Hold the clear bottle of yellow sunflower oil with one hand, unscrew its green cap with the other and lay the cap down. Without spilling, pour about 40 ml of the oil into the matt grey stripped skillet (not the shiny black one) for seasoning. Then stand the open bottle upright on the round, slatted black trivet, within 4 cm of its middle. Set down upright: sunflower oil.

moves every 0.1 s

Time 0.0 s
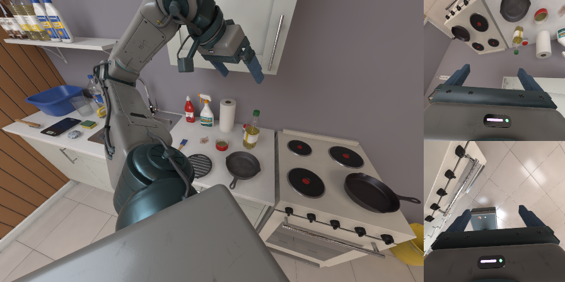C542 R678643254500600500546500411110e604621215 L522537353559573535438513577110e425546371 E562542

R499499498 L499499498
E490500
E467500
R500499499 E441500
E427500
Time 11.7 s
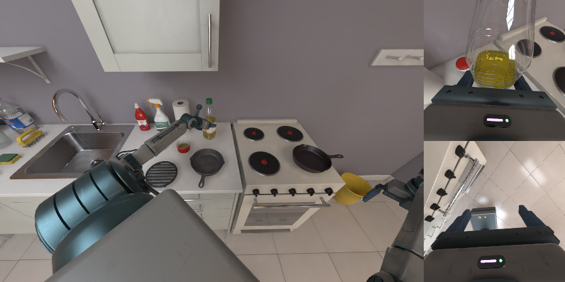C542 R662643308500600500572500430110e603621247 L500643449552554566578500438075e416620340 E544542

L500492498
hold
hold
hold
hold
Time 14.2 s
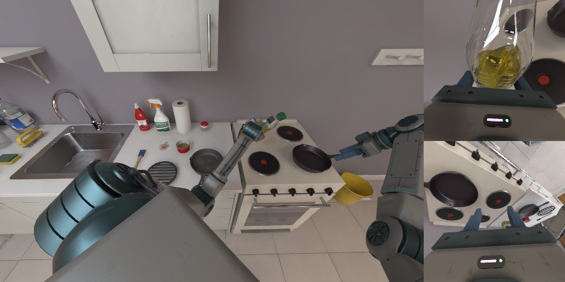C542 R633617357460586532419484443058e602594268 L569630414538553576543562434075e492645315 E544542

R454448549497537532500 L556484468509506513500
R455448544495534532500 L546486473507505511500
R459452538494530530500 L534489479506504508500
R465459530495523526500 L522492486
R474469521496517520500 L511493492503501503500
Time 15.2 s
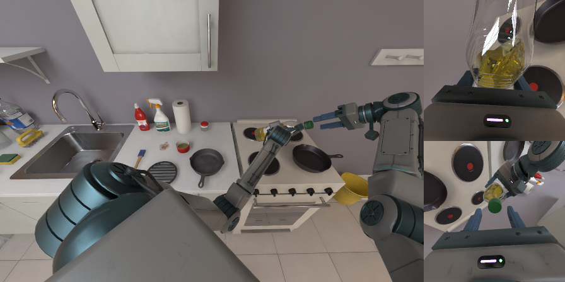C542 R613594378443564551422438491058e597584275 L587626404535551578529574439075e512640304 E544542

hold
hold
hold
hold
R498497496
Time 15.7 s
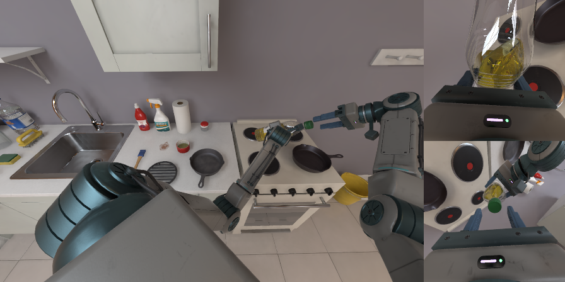C542 R613594378443564552422438491058e597584275 L587626404535551578529574439075e512640304 E544542

R497496494 L498496498
hold
hold
hold
hold
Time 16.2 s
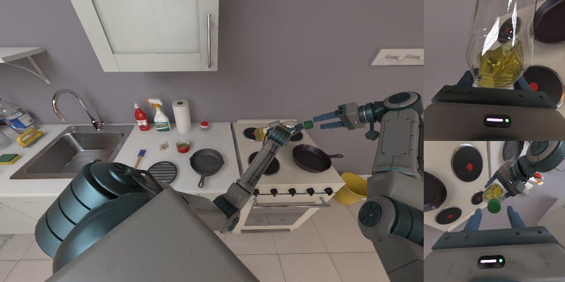C542 R612594377443564552422438491058e596585275 L587626404535551578529574439075e512640304 E544542

R499498498
R497501500
R494504503
R489509507
R485513510500499499500
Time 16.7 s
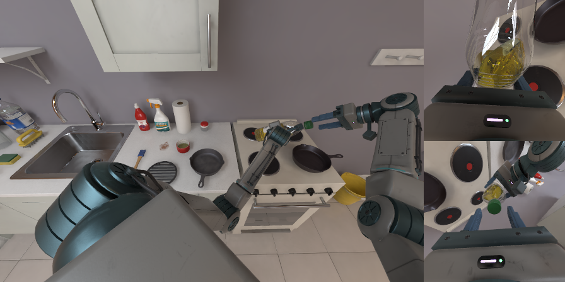C542 R611595378443564551422438491058e596585276 L587626404535551578529574439075e511640304 E544542

R484513511
R486511509
R491506505
hold
hold
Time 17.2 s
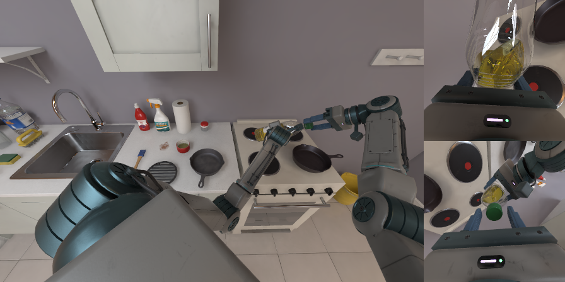C542 R607599382443565551422439490058e593584277 L587626404535551578529574439075e512640303 E544542

R498498497501500500494
hold
R498498497
hold
hold
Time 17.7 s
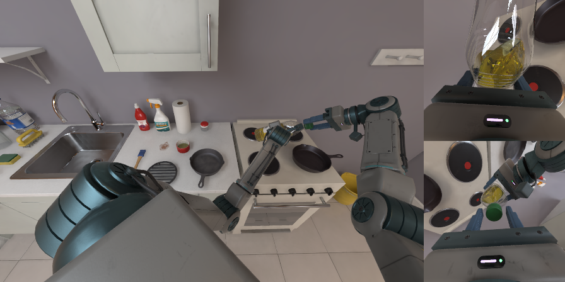C542 R607600383443564551422439490052e593584277 L587626404535551578529574439075e512640304 E544542

R499498497500500500494
hold
R499498497500500500494
hold
R499498497500500500494
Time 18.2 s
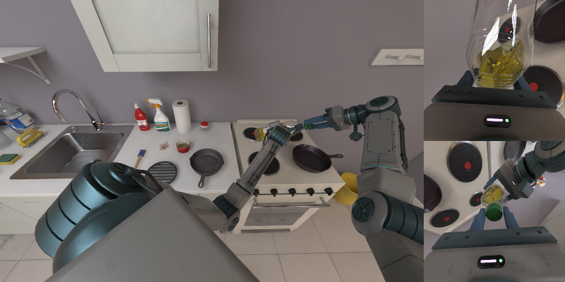C542 R607600383443564551422439490040e593584277 L587626404535551578529574439075e512640304 E544542

hold
R499497497500500500494
hold
R499497496500500500494
hold
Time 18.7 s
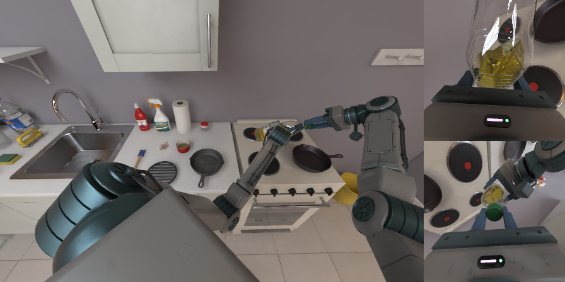C542 R607600383443564551422438490035e593584277 L587626404535551578529574439075e512640304 E544542

hold
hold
L499497498
hold
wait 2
R499497496508491493500
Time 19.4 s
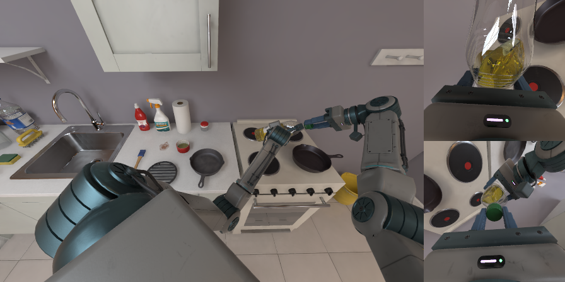C542 R607600383443564551422439490035e593584277 L587626404535551578529574439075e512640304 E544542

R499497496517482485500
R499497496527469476500
R499497496536460468500
R499497496541453463500 L499497497499502502500
R499497496545450460500 L499497498
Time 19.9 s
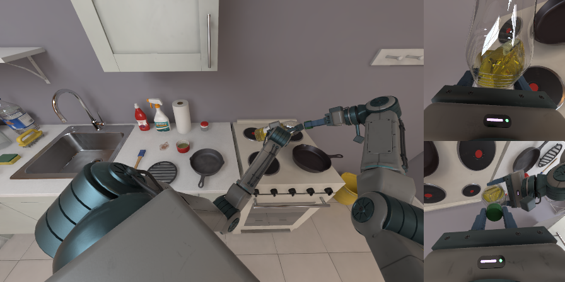C542 R607600382443565551420472447035e593584277 L587626404535551579530574439075e512640303 E544542

R499497497546449459500
R499497496546448459500
R499497496546448459500
R500497496546448459500
R500497496546448459500
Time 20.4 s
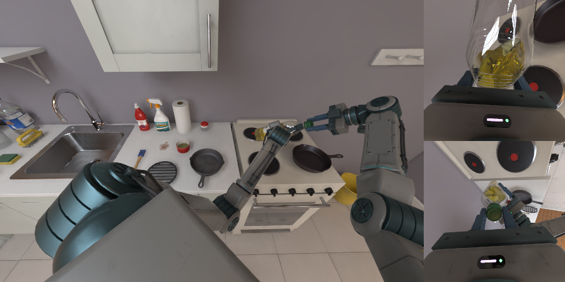C542 R607600382443565551476547415035e593585277 L587626404535551578529574439075e512640304 E544542

R500497496545448459500
R499496496545448459500
R499496496546448459500
R499497496546448459500
R499497496546448459500
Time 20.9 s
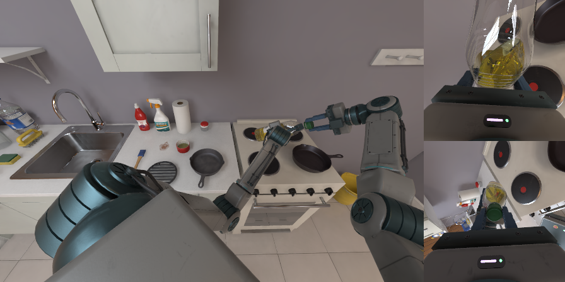C542 R607599382444564552557576467035e593585277 L587626404535551578529574439075e512640304 E544542

R499497496545448459500
R500497496545448459500
R500497496545448459500
R499497496546448459500
R499497496546448459500
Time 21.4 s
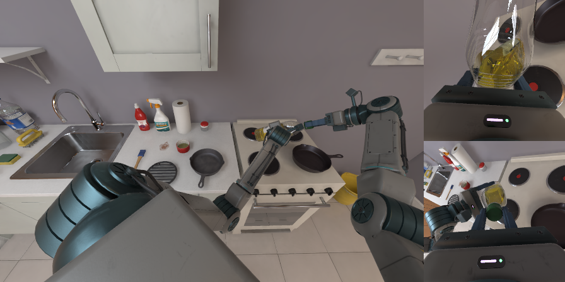C542 R607599382443564552580529552035e593585277 L587626404535551578529574439075e512640304 E544542

R499497496546448459500
R499497496546448459500
R499496496546448458500
R500496496546448458500
R500496496545449459500
